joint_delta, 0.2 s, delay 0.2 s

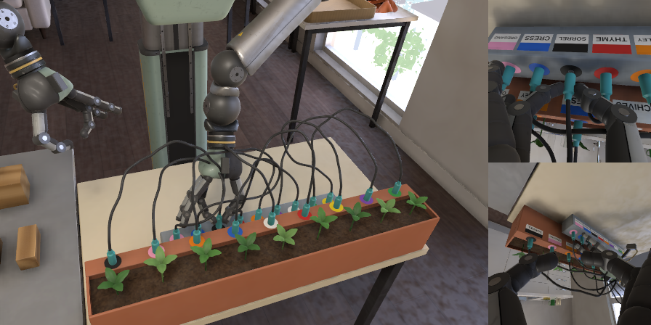R joints 83 81 -76 119 -68 6 -5, 507 -328 244, 34 34 -88, -71 70 0, 24, tips 0 -22 129, 23 101 131, 0 20 131, -23 102 129. L joints 96 -1 -124 82 -42 -21 74, 639 -85 88, 53 -18 -83, 18 98 -10, 7, tips 0 12 144, 23 -82 144, 0 -12 146, -23 -78 145. Torso joints 751. Base. Camera 1162 -278 711, -70 32 -64, 36 93 7

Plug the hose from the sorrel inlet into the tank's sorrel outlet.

R499499500497500501499499t500500500i500502498m500500500r500500500 L491498496491506501494493t500474485i500500500m500540473r500500500 B500500500
